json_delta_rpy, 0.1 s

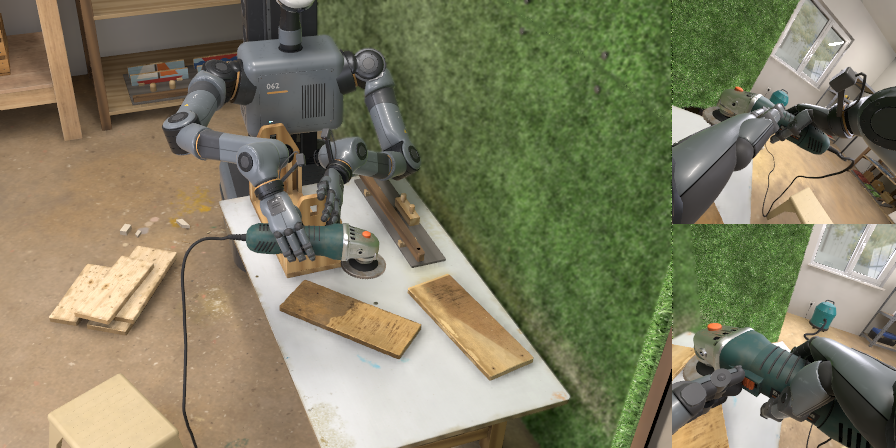R 799 -125 580, 12 35 -93, 99 -6 11, 38, tips 24 15 127, 26 78 125, 6 62 125, -14 58 120. L 672 -108 598, 24 -92 -32, -97 -24 -5, 24, tips 58 -103 74, 33 -142 96, 6 -145 104, -22 -144 97. Base. Camera 2218 -427 1711, -78 20 -59, 24 97 1

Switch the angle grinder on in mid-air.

{"right": {"grip": 0.25}, "left": {"position": {"x": 0.5, "y": 0.5, "z": 0.1}, "grip": 0.34, "middle": {"middle_x": 0.0, "middle_y": -1.0, "middle_z": -0.6}}}
